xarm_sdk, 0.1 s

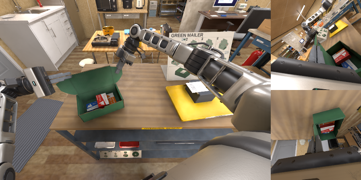R 572 -129 997, 0 57 -82, -100 0 0, 2. L 536 85 1061, 0 -100 0, -53 0 -85, 2. Base. Head -24 47. Camera 113 -32 1337, 62 -28 -73, -41 -91 0
right.set_servo_cartesian([571.6, -128.8, 997.5, -179.8, 34.9, -89.8])
right.set_gripper_position(17)
left.set_servo_cartesian([536.1, 84.6, 1061.5, -89.8, -32.3, -179.8])
left.set_gripper_position(15)
base.move(0.0, 0.0, 0.0)
head.move(-23.9, 46.9)

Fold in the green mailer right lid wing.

right.set_servo_cartesian([571.3, -128.3, 997.5, -180.2, 35.2, -89.9])
right.set_gripper_position(0)
left.set_servo_cartesian([531.5, 83.9, 1047.9, -89.8, -12.6, -179.8])
left.set_gripper_position(0)
base.move(-0.1, 0.0, 0.0)
